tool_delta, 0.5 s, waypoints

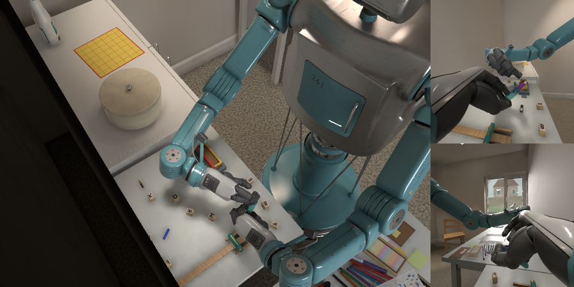R 85 856 411, 84 54 6, 37 -48 -80, 11, tips 18 29 106, 17 66 108, 6 44 80. L 70 898 370, 1 72 69, 88 32 -35, 8, tips 16 -36 124, 25 -59 125, 7 -59 125. Base. Camera 1020, -1 84 55, 100 2 0

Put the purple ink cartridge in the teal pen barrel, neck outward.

R525499486500500500499t499500500i500500500m500499496 L499500500500500500492t504472487i497515494m498514493
